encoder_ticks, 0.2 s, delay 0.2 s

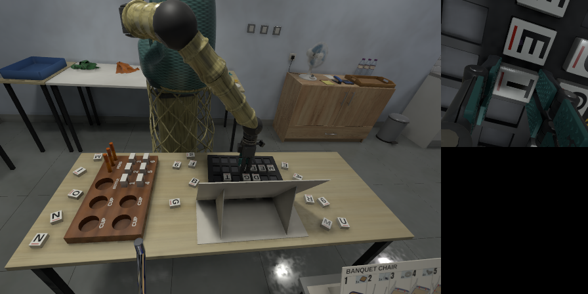R joints 99 -2 42 99 -88 -41 -153, 586 142 38, 0 0 -100, 94 -35 0, 41. Torso joints 832. Base. Camera 1206 -333 705, -71 38 -59, 41 91 9
3171,2021,2524,3179,1052,1580,309,41,832,0,0,2048

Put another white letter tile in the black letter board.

3171,2021,2524,3180,1052,1581,309,52,832,0,0,2048
